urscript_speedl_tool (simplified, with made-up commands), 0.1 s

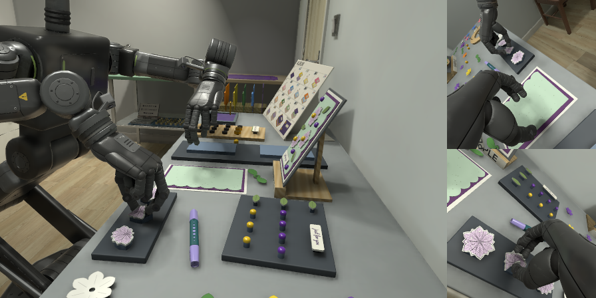R -139 286 517, 1 100 0, 100 -1 -9, 15, tips 15 33 123, 24 64 125, 6 62 124, -10 41 60, -21 40 54. L -56 233 782, 0 100 0, 34 0 94, 49, tips 15 -15 125, 24 -79 125, 6 -79 126, -10 -40 66, -22 -39 59. Base. Camera 325, 1 32 95, 100 -3 0

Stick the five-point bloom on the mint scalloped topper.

right: speedl(in_tool([0.006, 0.008, -0.022, 0.00, 0.00, 0.00]), a=5)
right: rq_move(246)
right: set_thumb([0.000, 0.000, 0.000])
right: set_index([0.000, 0.000, 0.000])
right: set_middle([0.000, 0.000, 0.000])
right: set_ring([0.000, 0.000, 0.000])
right: set_little([0.000, 0.000, 0.000])
left: speedl(in_tool([0.000, 0.000, 0.000, 0.00, 0.00, 0.00]), a=5)
left: rq_move(126)
left: set_thumb([0.000, 0.000, 0.000])
left: set_index([0.000, 0.000, 0.000])
left: set_middle([0.000, 0.000, 0.000])
left: set_ring([0.000, 0.000, 0.000])
left: set_little([0.000, 0.000, 0.000])
set_base([0.000, 0.000, 0.00])
